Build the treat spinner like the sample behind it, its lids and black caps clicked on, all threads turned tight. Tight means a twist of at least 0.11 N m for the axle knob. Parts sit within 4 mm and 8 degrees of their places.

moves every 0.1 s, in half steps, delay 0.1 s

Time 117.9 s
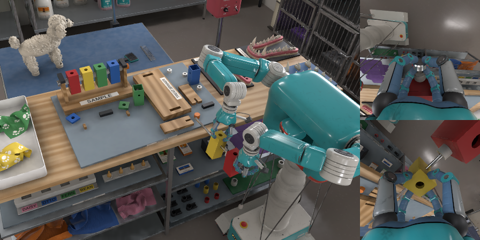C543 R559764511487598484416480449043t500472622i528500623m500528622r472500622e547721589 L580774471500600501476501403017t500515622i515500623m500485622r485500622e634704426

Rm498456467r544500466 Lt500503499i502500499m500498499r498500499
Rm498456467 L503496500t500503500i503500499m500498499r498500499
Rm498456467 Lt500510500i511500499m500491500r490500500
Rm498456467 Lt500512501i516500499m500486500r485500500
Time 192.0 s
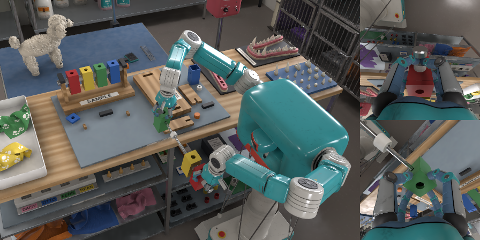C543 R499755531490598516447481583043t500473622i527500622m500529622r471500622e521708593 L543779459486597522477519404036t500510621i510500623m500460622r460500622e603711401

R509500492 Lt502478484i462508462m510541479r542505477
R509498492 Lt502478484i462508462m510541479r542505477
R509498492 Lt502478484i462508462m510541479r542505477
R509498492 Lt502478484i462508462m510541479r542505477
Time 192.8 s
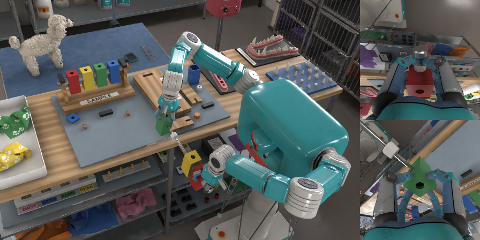C543 R501756527490598516447481583043t500473622i527500622m500529622r471500622e521708589 L543779459487597522477519404036t500510621i510500623m500460622r460500622e603711401

R509500492 Lt502478484i462508462m510541479r542505477
R509498492i457500469m501455468r544500468 Lt502478484i462508462m510541479r542505477
R509498492 Lt502478484i462508462m510541479r542505477
R509498492 Lt502478484i462508462m510541479r542505477
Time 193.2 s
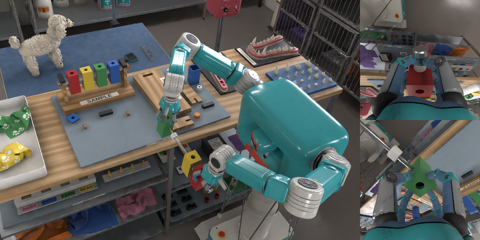C543 R502756525490598516447481583043t500473622i527500622m500529622r471500622e520708588 L543779459487597522477519404036t500510621i510500623m500460622r460500622e603711401

R509498492 Lt502478484i462508462m510541479r542505477
R509498492m501455467 Lt502478484i462508462m510541479r542505477
R508498490m501455468 Lt502478484i462508462m510541479r542505477
R508500490m501455468 Lt502478484i462508462m510541479r542505477
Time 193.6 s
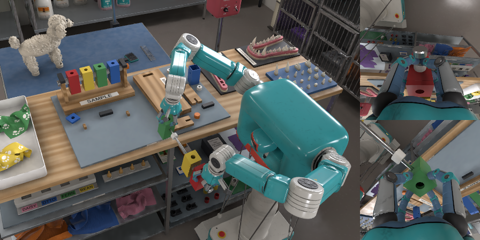C543 R504757523490598516447481583043t500473622i527500622m500529622r471500622e520708586 L543779459487597522477519404036t500510621i510500623m500460622r460500622e603711401

R509500492m501455468 Lt502478484i462508462m510541479r542505477
R509498492m501455468 Lt502478484i462508462m510541479r542505477
R507498493m501455468 Lt502478484i462508462m510541479r542505477
R506498495m501455468 Lt502478484i462508462m510541479r542505477
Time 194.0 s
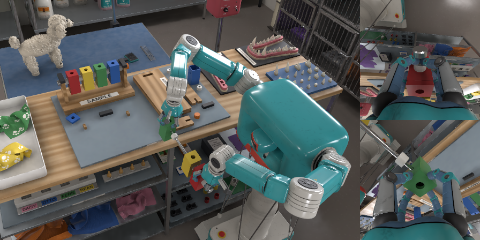C543 R505757520490598516447481583043t500473622i527500622m500529622r471500622e520708584 L543779459487597522477519404036t500510621i510500623m500460622r460500622e603711401

R504498496m501455468 Lt502478484i462508462m510541479r542505477
Rm501455468 Lt502478484i462508462m510541479r542505477
Rm501455468 Lt502478484i462508462m510541479r542505477
Rm501455468 Lt502478484i462508462m510541479r542505477
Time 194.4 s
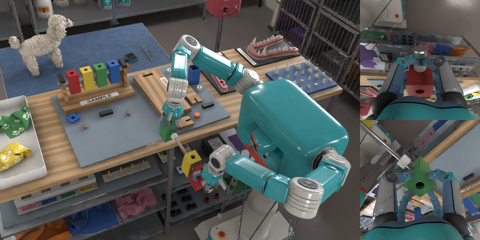C543 R506758519490598516447481583043t500473622i527500622m500529622r471500622e520708583 L543779459487597522477519404036t500510621i510500623m500460622r460500622e603711401

Rm501455468 Lt502478484i462508462m510541479r542505477
Rm501455468 Lt502478484i462508462m510541479r542505477
Rm501455468 Lt502478484i462508462m510541479r542505477
Rm501455468 Lt502478484i462508462m510541479r542505477
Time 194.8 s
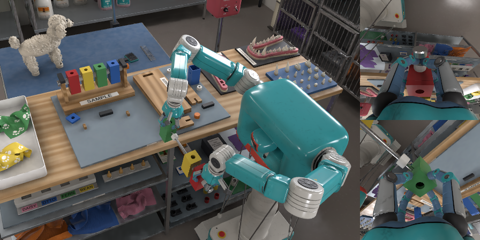C543 R506758519490598516447481583043t500473622i527500622m500529622r471500622e520708583 L543779459487597522477519404036t500510621i510500623m500460622r460500622e603711401

Rm501455468 Lt502478484i462508462m510541479r542505477
R506498497m501455468 Lt502478484i462508462m510541479r542505477
R507498493m501455468 Lt502478484i462508462m510541479r542505477
R513502485m501455468e502492487 L503496500t502478484i462508462m510541479r542505477
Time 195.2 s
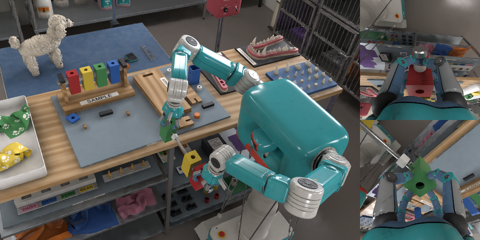C543 R506758519490598516447481583043t500473622i527500622m500529622r471500622e520708583 L543779459487597522477519404036t500510621i510500623m500460622r460500622e603711401

R520504477m501455468 Lt502478484i462508462m510541479r542505477
R524506467499500501500m501455468 L503498500t502478484i462508462m510541479r542505477
R527510459m501455468 L503498500504500504500t502478484i462508462m510541479r542505477
R530512456m502455468 Lt502478484i462508462m510541479r542505477
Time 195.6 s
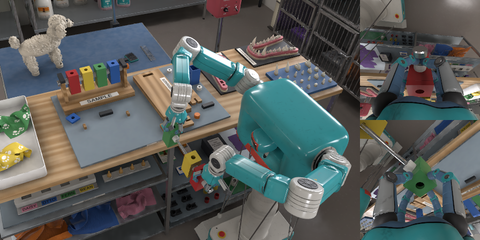C543 R511760512490598515447482583043t500473622i527500622m500529622r471500622e520707577 L543779459486596522477519404036t500510621i510500623m500460622r460500622e603711400

R533512453499502499500m502455468 L501496499506500503500t502478484i462508462m510541479r542505477
R532512455m502455468 L501498501t502478484i462508462m510541479r542505477
R530512456m502455468 L501498501t502478484i462508462m510541479r542505477
R527510462m502455468 Lt502478485i462508462m510541479r542505477
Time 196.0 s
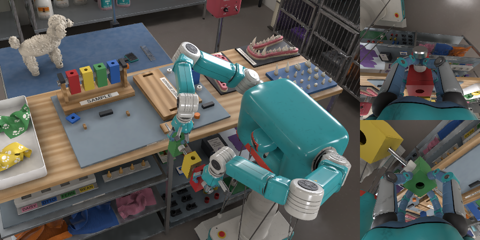C543 R517763502491598515448483584043t500473622i527500622m500529622r471500622e520709567 L543780459486596523477519405036t500510621i510500623m500460622r460500622e603712400

R523506469m502455468 L503494500t502478485i462508462m510541479r542505477
R517504480m502455468 L503494500t502478484i462508462m510541479r542505477
R510502488m502455468 Lt502478484i462508462m510541479r542505477
R506500495m502455468 Lt502478485i462508462m510541479r542505477
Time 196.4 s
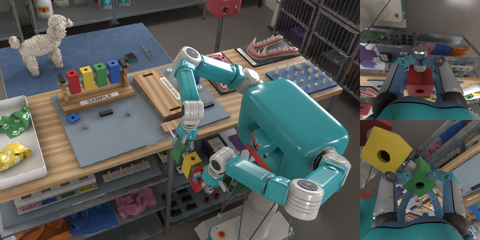C543 R521765496491598515448483584043t500473622i527500622m500529622r471500622e520709561 L543781459486596523477519405036t500510621i510500623m500460622r460500622e603712400

Rm502455468 L501494501t502478485i462508462m510541479r542505477
Rm502455468 Lt502478485i462508462m510541479r542505477
Rm502455468 Lt502478484i462508462m510541479r542505477
Rm502455468 Lt502478484i462508462m510541479r542505477
Rm502455468 Lt502478485i462508462m510541479r542505477
Rm502455468 Lt502478485i462508462m510541479r542505477
Rm502455468 Lt502478485i462508462m510541479r542505477
Rm502455468 Lt502478485i462508462m510541479r542505477
Rm502455468 Lt502478485i462508462m510541479r542505477
Rm502455468 Lt502478485i462508462m510541479r542505477
Rm502455468 Lt502478485i462508462m510541479r542505477
Rm502455468 Lt502478485i462508462m510541479r542505477
Rm502455468 Lt502478485i462508462m509541479r542505477
Rm502455468 Lt502478485i462508462m509541479r542505477
Rm502455468 Lt502478485i462508462m509541479r542505477
Rm502455468 Lt502478485i462508462m509541479r542505477
Rm502455468 Lt502478485i462508462m509541479r542505477
Rm502455468 Lt502478485i462508462m509541479r542505477
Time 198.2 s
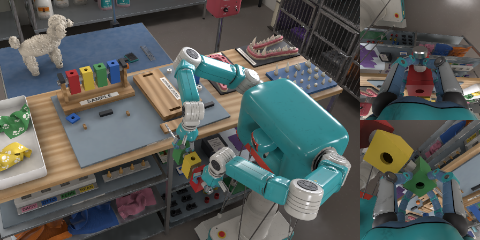C543 R521765496491599515448483584043t500473622i528500622m500529622r471500622e520709561 L543781459486596523477519405036t500510621i510500623m500460622r460500622e603712400

Rt500532482i458501471m502456470r542501470 Lt502478485i462508462m509541479r542505477
Rt500517493i476500490m501475490r524500490 Lt502478485i462508462m509541479r542505477
Rt500499500i499500500m500499500r501500500 Lt502478485i462508462m509541479r542505477
Rt500498500i501500500m500501500r499500500 Lt502478484i462508462m509541478r542505477
Rt500498500i502500500m500502500r498500500 Lt502478484i462508462m509541478r542505477
Rt500497500i503500500m500503500r497500500 Lt502478485i462508462m509541479r542505477
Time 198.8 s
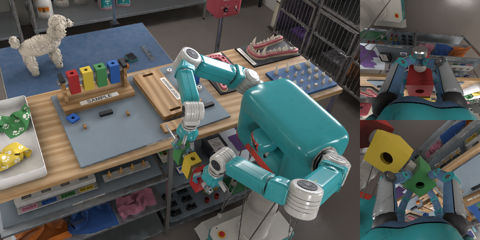C543 R521765496491598515448483584048t500470622i530500623m500532623r469500622e520709561 L543781459486596523477519405036t500510621i510500623m500460622r460500622e603712400

Rt500497500 Lt502478485i462508462m509541479r542505477
Rr498500500 Lt502478485i462508462m509541479r542505477
Rt500498500i503500500m500502500 Lt502478484i462508462m509541479r542505477
Rt500498500r499500500 Lt502478485i462508463m509541479r542505478
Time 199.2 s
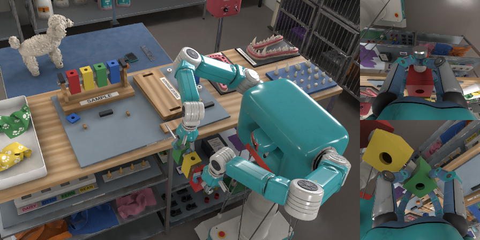C543 R521765496491598515448483584054t500467623i533500623m500534623r466500622e520709561 L543781459486596523477520405036t500510621i510500623m500460622r460500622e603712400

Ri503500500r498500500 Lt502478485i462508463m509541479r542505478
Rt500498500m500501500 Lt502478485i462508462m509541479r542505477
Rr499500500 Lt502478485i462508462m509541479r542505477
R503492500r499500501 Lt502478484i462508462m509541478r542505477
R503486500 Lt502478485i462508463m509541479r542505478
R496478504497506500500 Lt502478485i462508463m509541479r542505478
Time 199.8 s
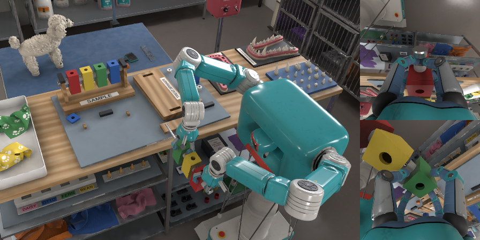C543 R521764496491598515448483584058t500464623i536500623m500535623r464500623e521709561 L543781459486596523477520405036t500510621i510500623m500460622r460500622e603712400

R481470512497518500500 Lt502478485i462508462m509541479r542505477
R452474533494540500500 Lt502478485i462508462m509541479r542505477
R419488557490562498500 Lt502478484i462508462m509541478r542505477
R397506583487580498500e489510586 Lt502478485i462508463m509541479r542505478
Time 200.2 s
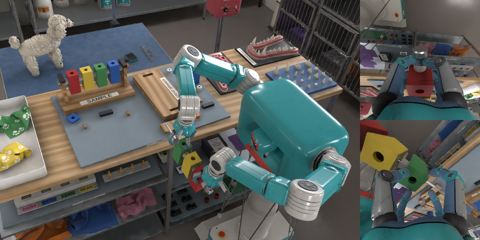C543 R513760500494599513467486593058t500464623i536500623m500535623r464500623e520708569 L543781459486596523477520405036t500510621i510500623m500460622r460500622e603712400

R387518605487592498500 Lt502478485i462508462m509541479r542505477
R394524621489594497500 Lt502478485i462508462m509541479r542505477
R400528631490594498500 Lt502478484i462508462m509541478r542505477
R413532639493592498500 Lt502478485i462508463m509541479r542505478
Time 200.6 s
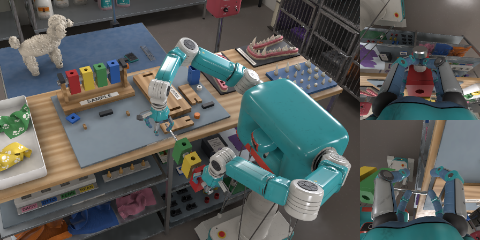C543 R489765524503600504534495594058t500464623i536500623m500535623r464500623e519713590 L543781459486596523477520405036t500510621i510500623m500460622r460500622e603712400

R424534645496592498500e517520590 Lt502478485i462508463m509541479r542505478
R438534651497590497500e524516586 Lt502478485i462508462m509541479r542505477
R449534655497588497500e530518584 Lt502478485i462508462m509541479r542505477
R463536658499586499500e536518581 Lt502478484i462508462m509541478r542505477
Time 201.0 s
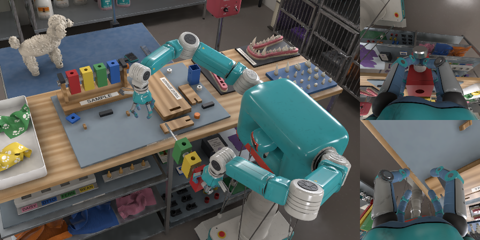C543 R473773556506600498586496550058t500464623i536500623m500535623r464500623e523718610 L543781459486596523477520405036t500510621i510500623m500460622r460500622e603712400

R475536660500582500500 Lt502478485i462508463m509541479r542505478
R488534662501582499500 Lt502478485i462508463m509541479r542505478
R501534661500580497500 Lt502478485i462508462m509541479r542505477
R512534662503580497500 Lt502478485i462508462m509541479r542505477
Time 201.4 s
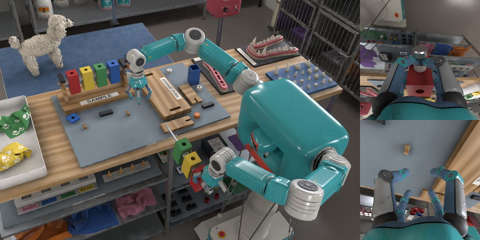C543 R468781591505600494599495489058t500464623i536500623m500535623r464500623e533722626 L543781459486596523477520405036t500510621i510500623m500460622r460500622e603712400

R522532661504578499500 Lt502478484i462508462m509541478r542505477
R536528659504576499500 Lt502478485i462508463m509541479r542505478
R548526657504576499500 Lt502478485i462508463m509541479r542505478
R559524654504576499500 Lt502478485i462508462m509541479r542505477
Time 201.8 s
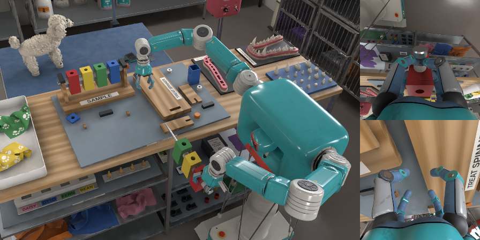C543 R473789626502600494576494435058t500464623i536500623m500535623r464500623e545724638 L543781459486596523477520405036t500510621i510500623m500460622r460500622e603712400

R568522652506574500500 Lt502478484i462508462m509541478r542505477
R578522645507572499500 Lt502478484i462508462m509541478r542505477
R584520634507568499500 Lt502478485i462508463m509541479r542505478
R578518613506558500500e551500524 Lt502478485i462508462m509541479r542505477
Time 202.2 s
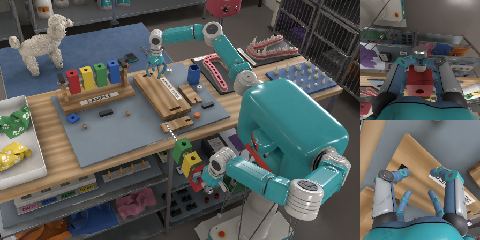C543 R488794658501600497529497404058t500464623i536500623m500535623r464500623e559723645 L543781459486596523477520405036t500510621i510500623m500460622r460500622e603712400

R565518587506546500500 Lt502478485i462508462m509541479r542505477
R544520554503530500500 Lt502478484i462508462m509541478r542505477
R524516527501514499500 Lt502478485i462508463m509541479r542505478
R508508509 Lt502478485i462508463m509541479r542505478
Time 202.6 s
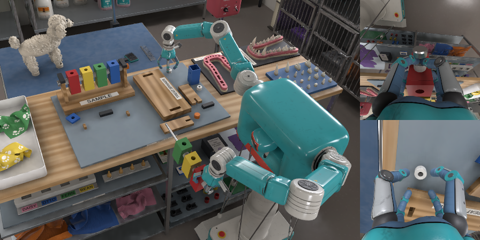C543 R500799675500600500499500400058t500464623i536500623m500535623r464500623e564723648 L543781459486596523477520405036t500510621i510500623m500460622r460500622e603712400

R503502503500502500500 Lt502478485i462508462m509541479r542505477
Lt502478484i462508462m509541478r542505477
Lt502478484i462508462m509541478r542505477
Lt502478485i462508463m509541479r542505478
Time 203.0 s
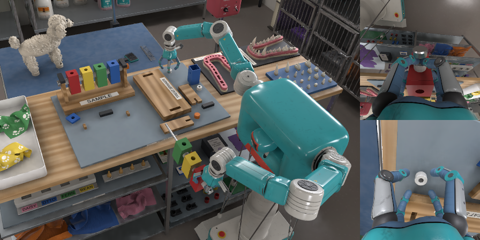C543 R501800676500600500498500400058t500464623i536500623m500535623r464500623e564723648 L543781459486596523477520405036t500510621i510500623m500460622r460500622e603712400

Lt502478485i462508462m509541479r542505477
Lt502478485i462508462m509541479r542505477
Lt502478484i462508462m509541478r542505477
R499498499 Lt502478485i462508463m509541479r542505478
Lt502478485i462508463m509541479r542505478
Lt502478485i462508463m509541479r542505478
Lt502478484i462508462m509541478r542505477
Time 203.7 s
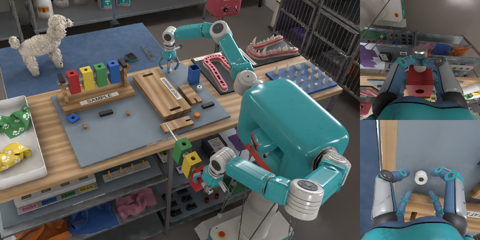C543 R500800675500600500498500400058t500464623i536500623m500535623r464500623e564723648 L543781459486596523477520405036t500510621i510500623m500460622r460500622e603712400

Lt502478484i462508462m509541478r542505477
R503496500 Lt502478485i462508463m509541479r542505478
Lt502478485i462508463m509541479r542505478
Lt502478485i462508463m509541479r542505478
R501498501 Lt502478484i462508462m509541478r542505477
Lt502478484i462508462m509541478r542505477
Lt502478485i462508463m509541479r542505478
Lt502478485i462508463m509541479r542505478
Lt502478485i462508463m509541479r542505478
Lt502478484i462508462m509541478r542505477
Lt502478484i462508462m509541478r542505477
Lt502478485i462508463m509541479r542505478
Lt502478485i462508463m509541479r542505478
Lt502478485i462508463m509541479r542505478
Lt502478484i462508462m509541478r542505477
Rt500501501i498500500m500498500r503500500 Lt502478484i462508462m509541478r542505477
R504500502t500509501i496500500m500495500r505500500 Lt502478485i462508463m509541479r542505478
R506504500501498501500t500504500i496500500r505500500 Lt502478485i462508463m509541479r542505478
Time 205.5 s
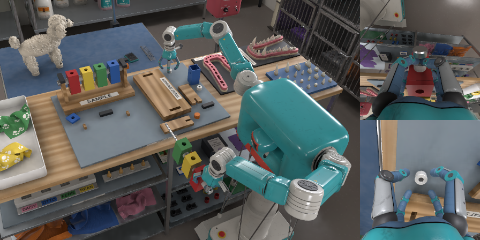C543 R500800675500600500498500400056t500465623i535500623m500535623r465500623e564723648 L543781459486596523477520405036t500510621i510500623m500460622r460500622e603712400

R507512502t500506500i496500500m500495500r505500500 Lt502478485i462508463m509541479r542505478
R507518502t500504500i496500500m500495500r505500500 Lt502478484i462508462m509541478r542505477
R503518500i496500500r504500500 Lt502478484i462508462m509541478r542505477
R501512499t500501500i499500500m500499500r502500500 Lt502478485i462508463m509541479r542505478
